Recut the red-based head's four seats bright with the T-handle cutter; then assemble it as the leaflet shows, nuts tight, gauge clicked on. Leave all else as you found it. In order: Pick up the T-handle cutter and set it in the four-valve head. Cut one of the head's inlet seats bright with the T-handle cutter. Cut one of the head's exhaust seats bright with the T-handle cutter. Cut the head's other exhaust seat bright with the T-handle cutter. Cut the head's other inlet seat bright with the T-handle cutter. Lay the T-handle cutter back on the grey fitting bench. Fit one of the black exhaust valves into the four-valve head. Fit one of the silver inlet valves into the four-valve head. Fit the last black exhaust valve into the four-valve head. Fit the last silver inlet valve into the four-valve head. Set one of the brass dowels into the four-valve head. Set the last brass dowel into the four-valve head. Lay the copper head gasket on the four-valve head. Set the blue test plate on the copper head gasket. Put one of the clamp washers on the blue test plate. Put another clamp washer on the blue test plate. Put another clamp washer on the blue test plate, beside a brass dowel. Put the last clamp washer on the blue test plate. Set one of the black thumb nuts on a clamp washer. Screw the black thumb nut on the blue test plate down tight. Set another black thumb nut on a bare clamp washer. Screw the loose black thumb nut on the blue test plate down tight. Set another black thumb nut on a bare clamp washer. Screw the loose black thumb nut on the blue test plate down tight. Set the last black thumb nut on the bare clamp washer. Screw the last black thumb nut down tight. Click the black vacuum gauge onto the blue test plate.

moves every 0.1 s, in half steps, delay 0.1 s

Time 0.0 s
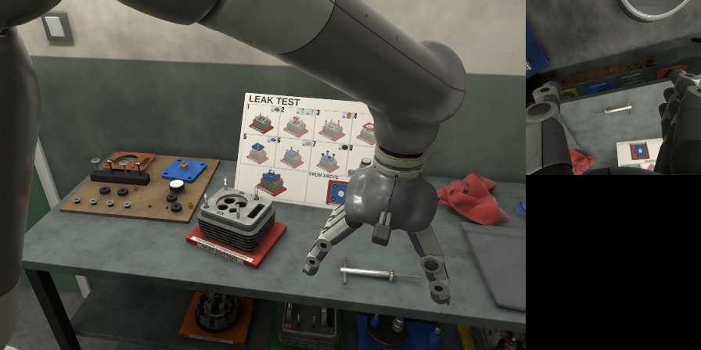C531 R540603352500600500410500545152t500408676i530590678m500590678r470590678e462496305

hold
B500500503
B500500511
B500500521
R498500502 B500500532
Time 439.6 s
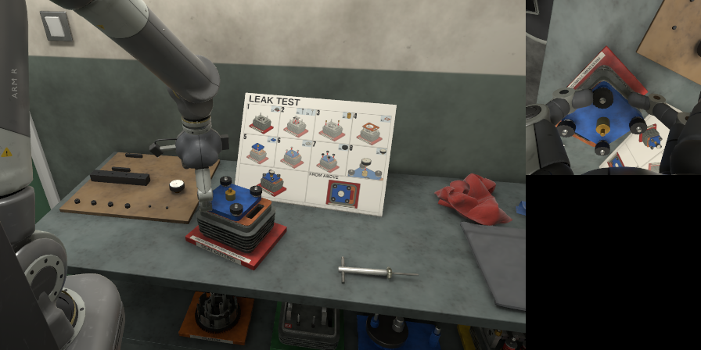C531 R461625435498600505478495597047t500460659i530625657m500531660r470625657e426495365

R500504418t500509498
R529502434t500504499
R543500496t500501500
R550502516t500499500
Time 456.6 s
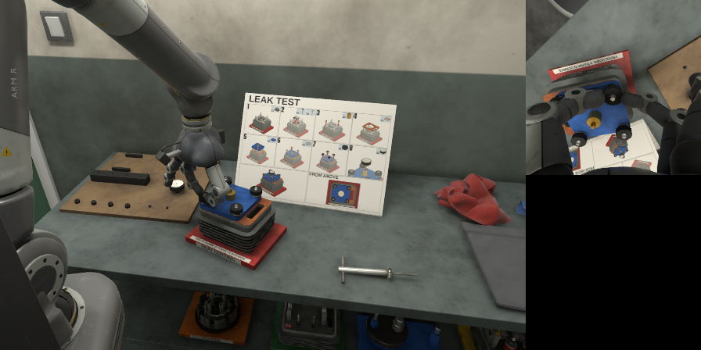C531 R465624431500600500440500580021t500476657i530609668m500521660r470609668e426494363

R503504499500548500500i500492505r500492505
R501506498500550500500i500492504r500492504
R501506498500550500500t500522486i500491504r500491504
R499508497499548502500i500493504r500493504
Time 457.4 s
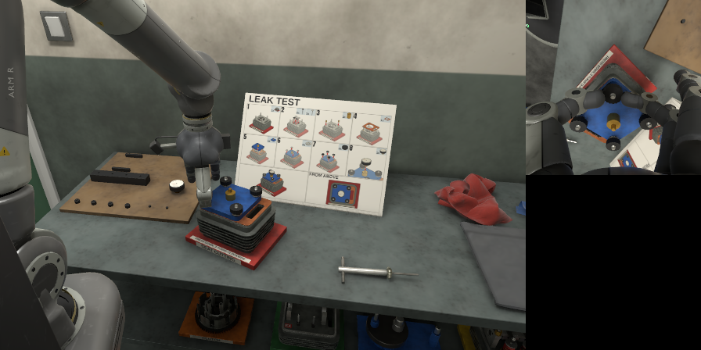C531 R465623431500600500483500599021t500476658i530595677m500520660r470595677e425494363

hold
hold
hold
R500500500500500500500
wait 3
Rt500522487m500466477
Rt500511494m500482491
Rt500499500m500499500
Rt500498500m500501500
Rt500497500m500503500
Rt500496500m500505500
Rt500493500i500510495m500509500r500510495
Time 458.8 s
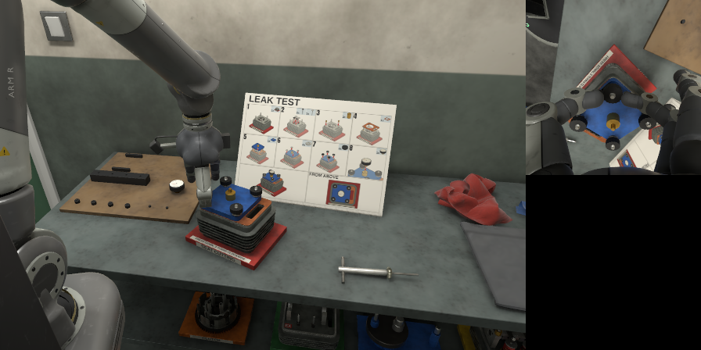C531 R465623431500600500483500599026t500474658i530595677m500523660r470595677e425494363

Rt500495500i500517491m500506500r500517491
Rt500497500i500517490r500521487
Ri500514490r500518487
Ri500511492r500513490
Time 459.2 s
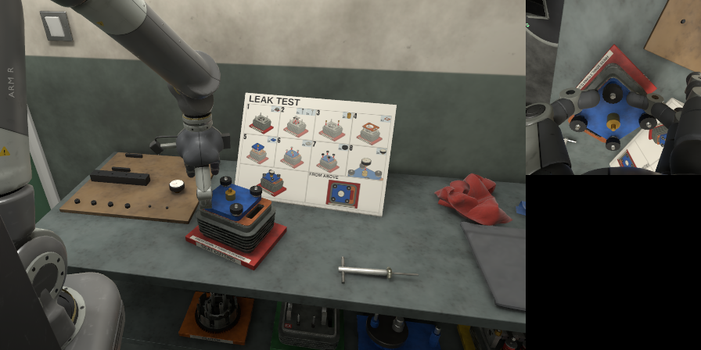C531 R465623431500600500483500599036t500469658i530613667m500528660r470616665e425494363

Ri500511491r500508493
Ri500508493r500504496
Rr500502498
Ri500503497
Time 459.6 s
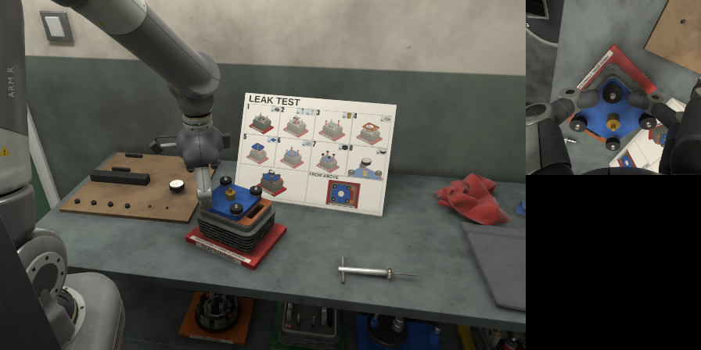C531 R465623431500600500483500599036t500469658i530620661m500528660r470624657e425494363

Ri500503497r500501499
R500496500i500503497
R499488497500502500500i500503497
R499468497i500503497
R501446498i500503497
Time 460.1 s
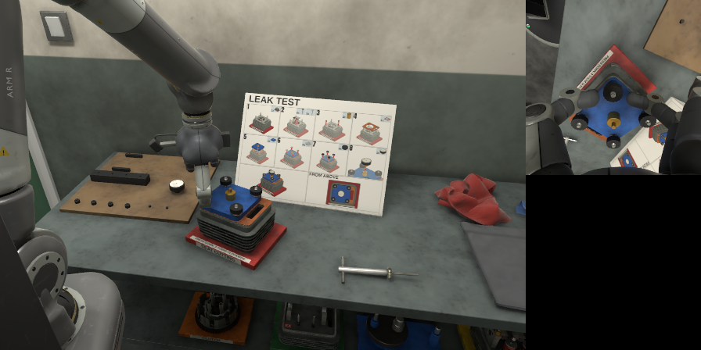C531 R465620431500600500484500599036t500469658i530618663m500528660r470624657e424494361

R500444500i500503497
R500460500
R500480500i500505496
R500492500i500506495
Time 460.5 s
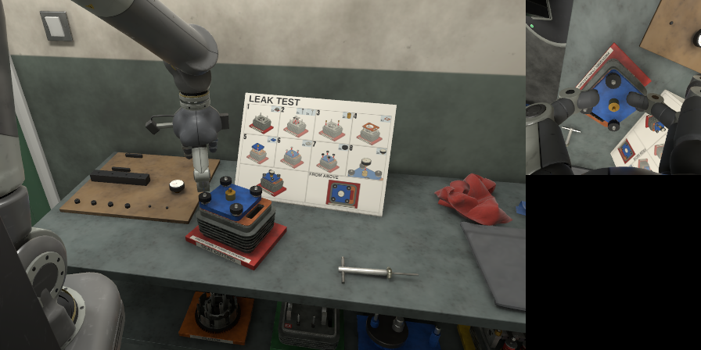C531 R465611431500600500484500599036t500469658i530616665m500528660r470624657e423492356

hold
Ri500505496
Ri500505496
Rt500498504i500502498m500503503
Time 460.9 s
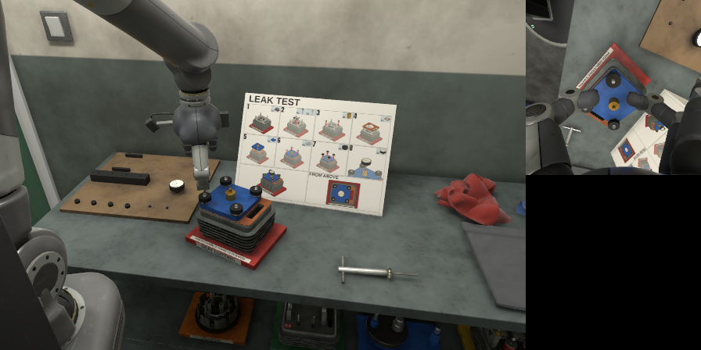C531 R465611431500600500484500599036t500469658i530621660m500528660r470624657e423492356

Rt500485514i500492506m500517513
Rt500462520i500481513m500540519
Rt500451515i500477513m500551514
Rt500458507i500485508m500543505
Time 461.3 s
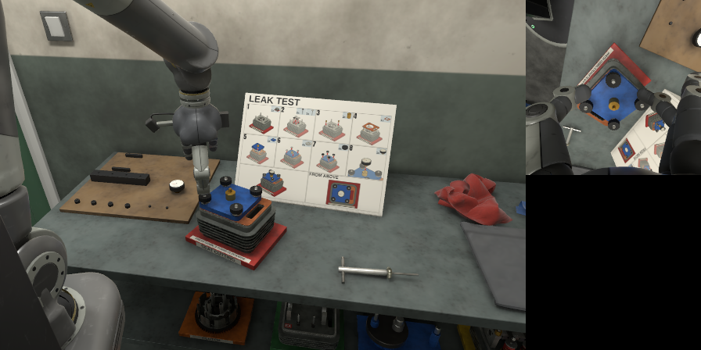C531 R465611431500600500484500599105t500437678i530602674m500565680r470624657e423492356

Rt500475500i500491503m500524499
Rt500485497i500495501m500510498
Ri500496501
Rt500496498i500497501m500500499
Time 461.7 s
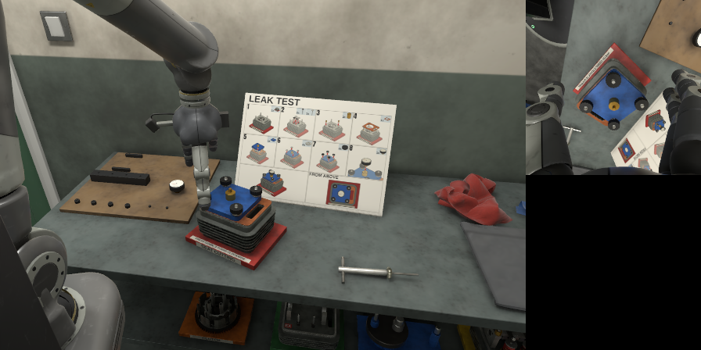C531 R465611431500600500484500599152t500410677i530591678m500590678r470624657e423492356

R499496504t500506499i500490500m500491500
R496492509t500510499i500488500m500488500
R488496525t500510500i500489500m500488500
R476504544t500509499i500489499m500489499
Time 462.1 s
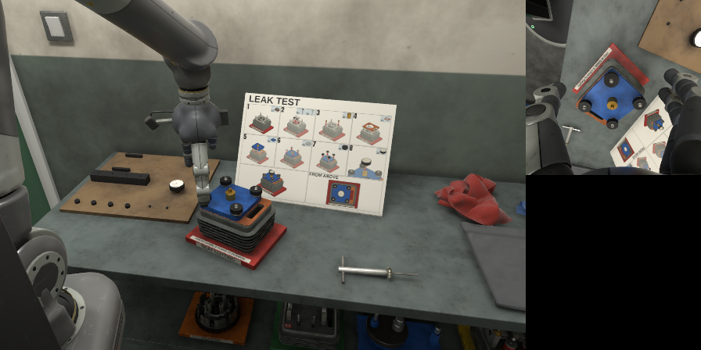C531 R464610433500600500484500599136t500418676i530579678m500578678r470624657e423493357

R471512557t500508500i500489500m500489500
R470514559t500507500i500489500m500488500
R471516557t500506500i500488500m500488500
R468516558t500507499i500488500m500488500
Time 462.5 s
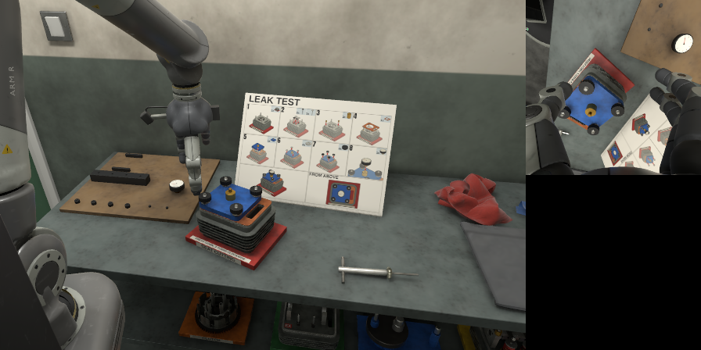C531 R458612444500600499484501599117t500426677i530567678m500566678r470624657e423495365

R468516558t500508499i500488500m500488500
R470516559t500509499i500488500m500488500
R470516559t500509500i500488500m500488500
R470518559t500510500i500488500m500490500
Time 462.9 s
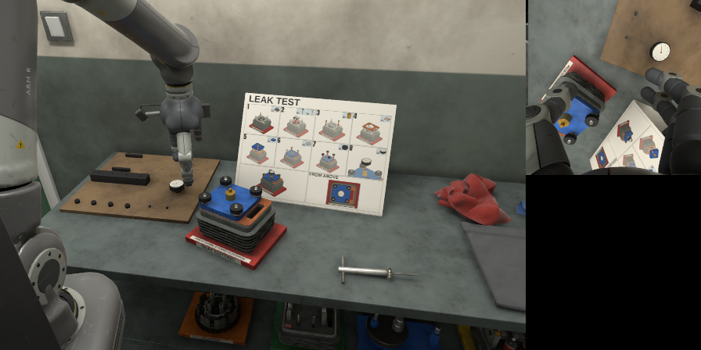C531 R450616459500600499484501599090t500436676i530551678m500549678r470624657e422500378

R471518557t500511500i500495500m500495500
R471520555t500511500i500495500m500496500
R471524555502498501500t500510500m500498500
R471528555t500501500i500499500m500499500
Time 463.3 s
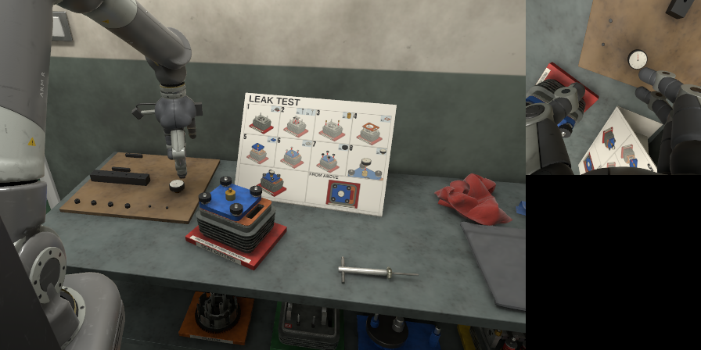C531 R444621472500600499484501599073t500447676i530543678m500543678r470624657e421505388

R474534550t500510499i500491499m500491499r500497503
R479544541t500504500i500499500m500499500r500501500
R486544529t500505500i500501500m500501500
R494536515t500503500
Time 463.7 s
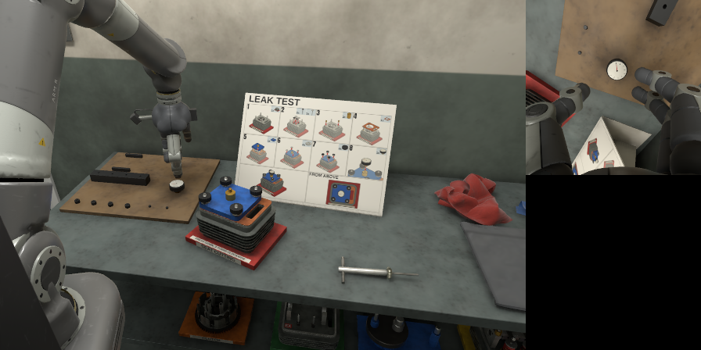C531 R439630481500600499483501599064t500453676i530540678m500540678r470625657e420512397

R499522504
hold
hold
hold
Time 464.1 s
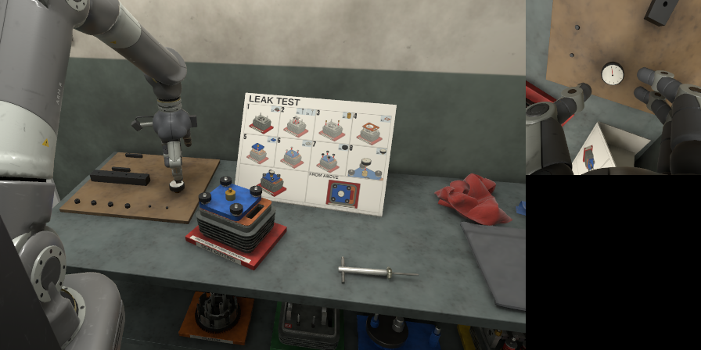C531 R439633481500600500483500599064t500455676i530542678m500542678r470625657e420513399

hold
R501510498
R501524498
R500542500
